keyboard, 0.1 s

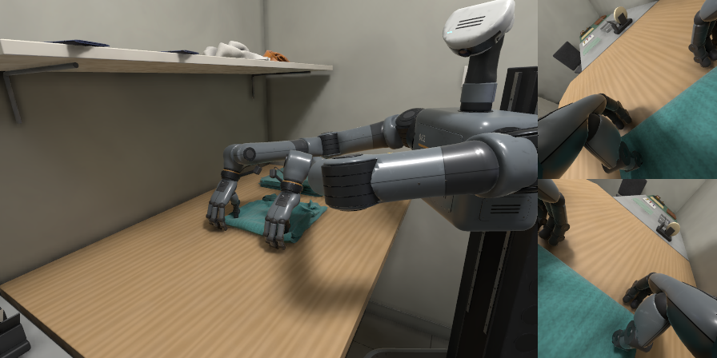R -146 431 902, 9 99 11, -56 14 -81, 50, tips 17 13 124, 27 79 125, 6 80 125, -16 81 121. L 18 431 784, 8 99 11, 56 -13 82, 50, tips 17 -13 124, 27 -80 124, 6 -80 125, -16 -80 121. Base. Camera 1251, -1 31 95, 100 3 0

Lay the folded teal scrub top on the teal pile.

R> x1 thumb 0 2 0 index 0 -1 0 middle 0 -3 0 ring 0 -2 0 L> x3 thumb 1 -2 0 index 0 1 1 middle 0 2 -1 ring 0 2 0
